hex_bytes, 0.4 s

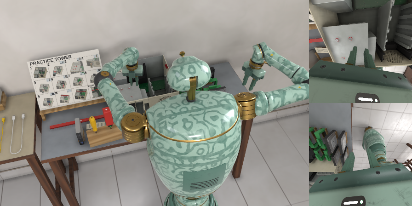R 421 1158 1263, -18 98 -10, 52 1 -86, 38. L -189 1243 1419, 0 100 1, 100 1 -8, 22. Base. Camera 2238, -4 70 71, 100 6 0

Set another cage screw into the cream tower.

800800800800800800A845F2C0677B800800800CDC800800800
